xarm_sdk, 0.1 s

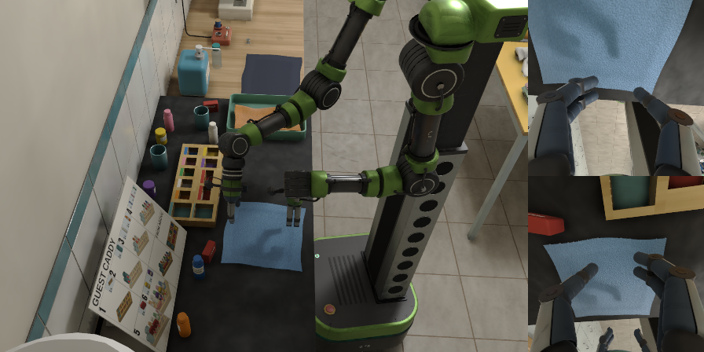R 542 120 82, 0 0 -100, -19 -98 0, 49, tips 0 -34 146, 12 32 147, -12 32 147. L 355 156 82, 0 0 -100, -19 -98 0, 49, tips 0 34 146, 12 -33 147, -12 -33 146. Base. Camera 611 1175 1416, -10 -66 -74, -99 13 2
right.set_servo_cartesian([541.8, 120.1, 82.3, 180.0, 0.0, -11.1])
right.set_gripper_position(333)
right.move_thumb(0.0, -34.2, 145.7)
right.move_index(11.5, 32.5, 146.8)
right.move_middle(-11.5, 32.2, 147.0)
left.set_servo_cartesian([355.3, 155.5, 82.2, -179.9, 0.1, -11.2])
left.set_gripper_position(331)
left.move_thumb(0.0, 33.7, 145.5)
left.move_index(11.5, -32.5, 146.7)
left.move_middle(-11.5, -32.7, 146.4)
base.move(0.0, 0.0, 0.0)

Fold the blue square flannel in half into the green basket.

right.set_servo_cartesian([541.4, 118.3, 82.5, 180.2, 0.0, -11.1])
right.set_gripper_position(336)
right.move_thumb(0.0, -34.0, 145.7)
right.move_index(11.5, 32.8, 146.9)
right.move_middle(-11.5, 32.5, 147.0)
left.set_servo_cartesian([354.9, 153.9, 82.6, -179.7, 0.2, -11.2])
left.set_gripper_position(334)
left.move_thumb(0.0, 33.0, 145.6)
left.move_index(11.5, -32.1, 146.7)
left.move_middle(-11.5, -32.3, 146.5)
base.move(4.6, 24.3, 0.0)
